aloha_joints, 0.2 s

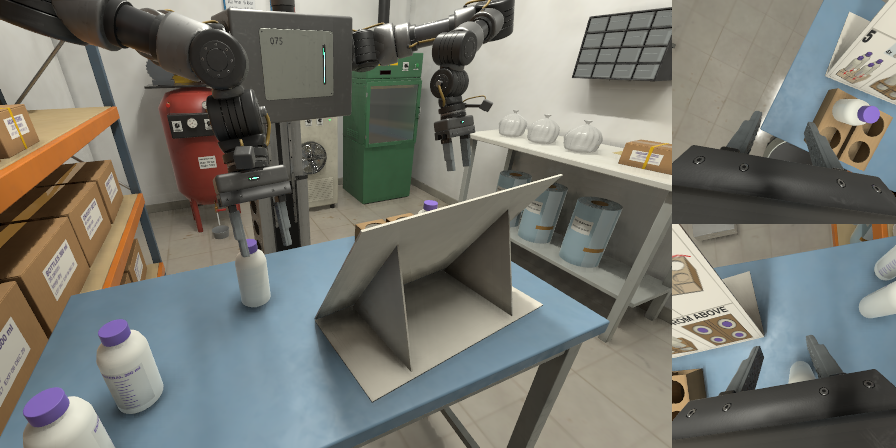R joints 103 41 -117 112 -62 -19 -19, 566 -293 1027, 38 -1 -92, -6 -100 -1, 60. L joints 108 44 -118 130 -70 -18 -2, 476 291 1045, 32 2 -95, 8 -100 0, 60. Torso joints 838. Base. Camera 1018 -436 1294, -76 47 -45, 53 85 -1
[1.878, 0.761, -2.051, 2.271, -1.214, -0.318, -0.032, 0.55, 1.795, 0.716, -2.043, 1.949, -1.077, -0.330, -0.329, 0.55, 0.838, 0.000, 0.000, 0.000]

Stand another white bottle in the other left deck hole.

[1.880, 0.761, -2.051, 2.272, -1.215, -0.317, -0.031, 0.55, 1.817, 0.816, -2.082, 1.896, -1.068, -0.310, -0.368, 0.55, 0.838, 0.000, 0.000, 0.000]
